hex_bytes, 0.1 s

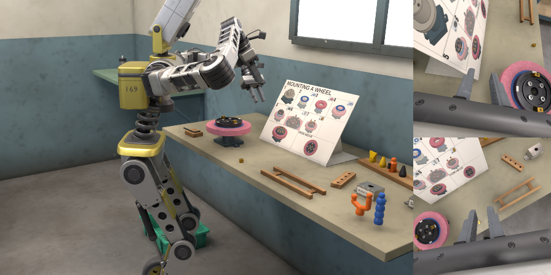R 186 273 1568, 49 87 10, 21 0 -98, 20. L 241 438 1957, 30 74 -60, -88 -1 -47, 29. Base. Camera 619, 0 30 95, 100 0 0

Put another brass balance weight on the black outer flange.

800800800800800800D1C72B7317258448127BABCE800800800
